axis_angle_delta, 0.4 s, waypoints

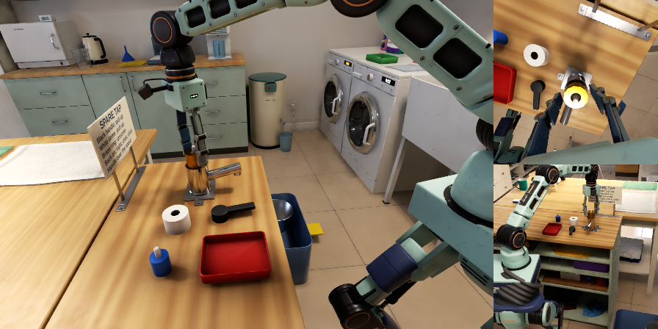R 546 -358 901, -1 1 -100, 39 -92 -2, 65. Base. Camera 563 258 1206, -21 -84 -50, -96 27 -4

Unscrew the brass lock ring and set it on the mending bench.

position: 0.0 0.0 0.0; rotation: -0.01 0.01 -1.00 46.6
base: 0.0 0.0 0.0
